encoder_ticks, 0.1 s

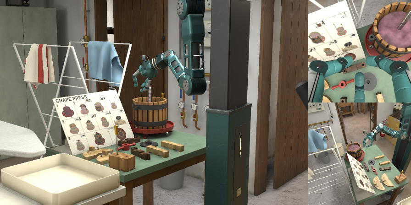R joints 31 -13 134 47 -67 110, 436 -103 305, 58 -17 -79, -72 -56 -41, 30, tips 0 -23 153, 20 11 153, -20 12 153. Torso joints 842. Base. Camera -900 1703 621, 56 -81 -18, -82 -57 0
2404,1899,3571,2578,1284,3294,30,0,-23,153,20,11,153,-20,12,153,842,0,0,2048

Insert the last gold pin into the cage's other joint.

2319,1864,3606,2588,1257,3291,30,0,-23,153,20,11,153,-21,12,153,842,0,0,2048
